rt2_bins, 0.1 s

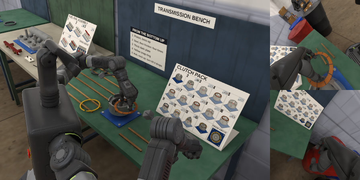R 377 -344 1090, 0 1 -100, 99 17 1, 20, tips 17 22 107, 17 71 108, 6 44 74, -10 41 66, -21 39 60. L 384 122 982, 0 -1 -100, -20 98 -1, 46, tips 10 1 125, 19 -79 126, 5 -41 64, -10 -38 59, -21 -38 54. Base. Camera -8 -758 1713, 37 75 -55, 90 -43 2

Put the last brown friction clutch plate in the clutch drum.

0 128 128 128 128 128 128 201 128 128 128 128 128 128 128 128 128 128 128 128 128 128 128 129 144 129 127 128 122 27 128 128 128 128 128 128 128 128 128 128 128 128 128 128 128 128 128 128
